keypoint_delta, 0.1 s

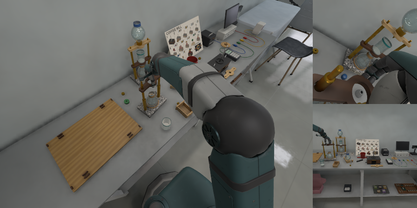R -32 531 500, 2 100 0, -36 0 93, 60, tips 15 10 125, 21 85 125, 4 85 125. Base. Head 50 57. Camera 788, 0 84 54, 100 0 0

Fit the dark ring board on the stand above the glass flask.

R500534501494500513505499486t501530494i499480497m500490499 B500500500
